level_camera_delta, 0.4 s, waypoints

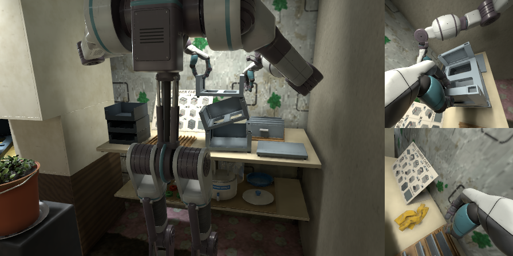R 345 210 1641, -1 100 0, -31 0 95, 13, tips 21 41 153, 30 74 154, 6 75 154. L 42 111 1432, 0 100 0, -97 0 -24, 16, tips 21 -40 151, 30 -74 152, 6 -79 153. Base. Camera 1253, -1 27 96, 100 3 0

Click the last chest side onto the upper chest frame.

R578581521501553500501t500499500i500501500m500500500 L438494517499449499494t503497499i500499500m500507497 B500500500
